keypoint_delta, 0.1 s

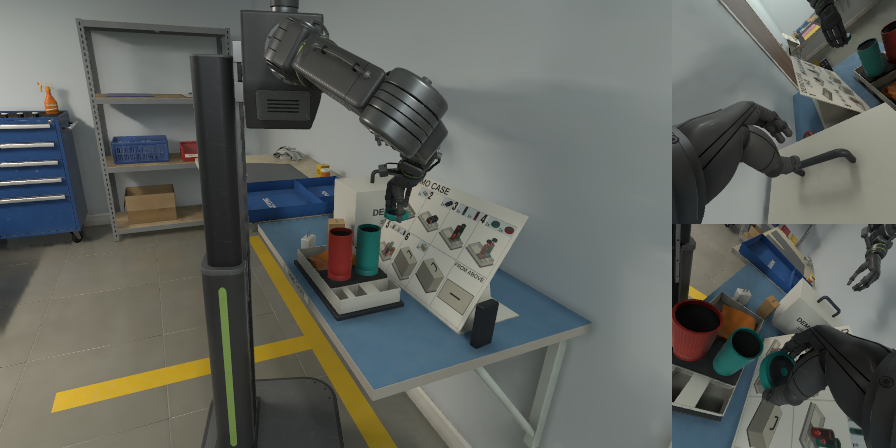R 154 328 942, 3 100 1, -19 0 98, 51, tips 13 7 105, 18 70 105, 3 72 105, -11 66 102, -23 66 92. L 170 235 1399, 12 98 -15, -62 20 76, 27, tips 13 -19 104, 20 -59 106, 5 -59 105, -8 -34 55, -18 -33 50. Base. Camera 1357, 1 36 93, 100 -3 0

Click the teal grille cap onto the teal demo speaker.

R447506522506501518493501484t502542487i499474495m501485497r501495499l500501500 L499500501498501503504499496t500500500i500500500m500500500r500500500l500500499
